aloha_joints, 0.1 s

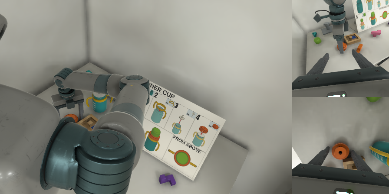R joints 68 0 -102 74 71 -73 -143, 554 101 16, 0 0 -100, 68 -74 0, 92. L joints -18 18 3 131 47 -63 149, 462 194 107, 63 -53 -57, -64 -77 0, 98. Torso joints 919. Base. Camera -168 -324 986, 72 9 -69, 23 -97 12
[-0.312, 0.319, 0.056, 2.290, 0.818, -1.108, 2.602, 0.77, 1.179, 0.001, -1.782, 1.295, 1.237, -1.275, -2.497, 0.72, 0.919, 0.000, 0.000, 0.000]

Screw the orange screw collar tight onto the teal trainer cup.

[-0.312, 0.319, 0.056, 2.290, 0.818, -1.108, 2.602, 0.77, 1.179, 0.000, -1.782, 1.293, 1.238, -1.276, -2.498, 0.40, 0.919, 0.000, 0.000, 0.000]
